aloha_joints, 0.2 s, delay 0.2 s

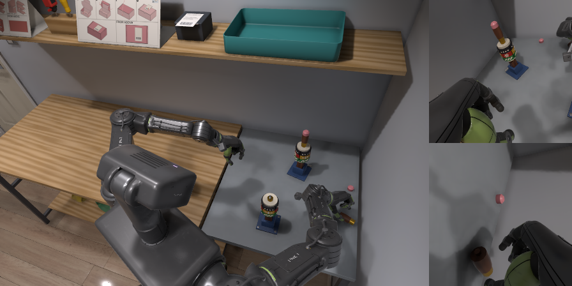R joints 70 15 -106 49 28 -60 50, 666 -248 811, 5 -64 -77, 100 8 0, 33, tips 15 14 125, 15 80 125, 6 44 75, -10 40 66, -22 39 59. L joints 92 59 -98 118 62 -53 61, 484 172 1002, -3 -18 -98, -98 20 -1, 18, tips 15 -23 124, 16 -70 125, 6 -43 74, -10 -40 66, -22 -39 60. Torso joints 463. Base. Camera -50 -356 1889, 44 54 -72, 69 -71 -11
[1.610, 1.030, -1.719, 2.062, 1.078, -0.928, 1.063, 0.19, 0.015, -0.023, 0.124, 0.016, -0.070, 0.125, 0.006, -0.043, 0.074, -0.010, -0.040, 0.066, -0.022, -0.039, 0.060, 1.226, 0.262, -1.849, 0.852, 0.492, -1.050, 0.869, 0.34, 0.015, 0.014, 0.125, 0.015, 0.080, 0.125, 0.006, 0.044, 0.075, -0.010, 0.040, 0.066, -0.022, 0.039, 0.059, 0.463, 0.000, 0.000, 0.000]

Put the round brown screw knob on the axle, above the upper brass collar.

[1.609, 1.030, -1.719, 2.061, 1.079, -0.927, 1.062, 0.19, 0.015, -0.023, 0.125, 0.016, -0.069, 0.125, 0.006, -0.043, 0.074, -0.010, -0.040, 0.066, -0.022, -0.039, 0.060, 1.212, 0.248, -1.849, 0.824, 0.485, -1.036, 0.872, 0.31, 0.015, 0.016, 0.125, 0.015, 0.078, 0.125, 0.006, 0.044, 0.074, -0.010, 0.040, 0.065, -0.021, 0.039, 0.059, 0.463, 0.000, 0.000, 0.000]
